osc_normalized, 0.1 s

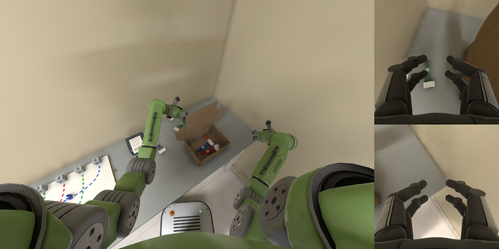R 508 -500 151, 63 -20 -75, -5 -97 22, 37, tips 18 -27 146, 18 27 147, -18 27 147, -18 -27 146. L 679 -8 188, 45 -52 -73, -74 -68 3, 38, tips 18 27 147, 18 -27 147, -18 -27 146, -18 27 147. Base. Head -3 53. Camera 108 -6 828, 60 -4 -80, -6 -100 0

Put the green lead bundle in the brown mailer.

[0.000, 0.000, 0.000, 0.000, 0.000, 0.000, 0.41, 0.000, 0.000, 0.000, 0.000, 0.000, 0.000, 0.000, 0.000, 0.000, 0.000, 0.000, 0.000, 0.035, 0.031, -0.137, 0.008, -0.008, 0.015, 0.40, 0.000, 0.000, 0.000, 0.000, 0.000, 0.000, 0.000, 0.000, 0.000, 0.000, 0.000, 0.000, 0.000, 0.000, 0.000, 0.000, 0.000]
